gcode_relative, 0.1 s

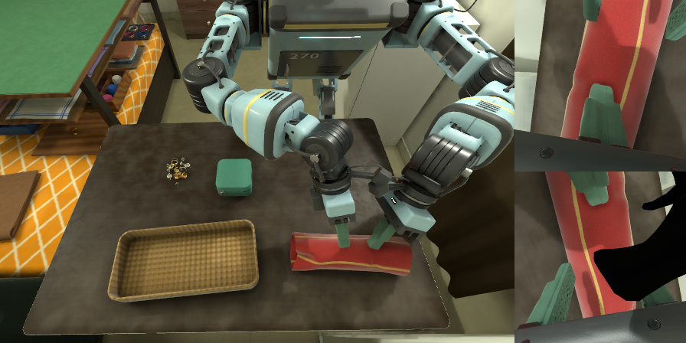R 701 -20 95, 40 26 -88, 91 -1 42, 54. L 721 55 80, 42 -32 -85, -89 2 -45, 0. Base. Camera 887 -181 604, -55 -3 -84, -2 100 -2

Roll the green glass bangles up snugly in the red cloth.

T1 G91 G1 X0.2 Y2.6 Z0.1 A-0.6 B0.4 C-0.4 S78.8
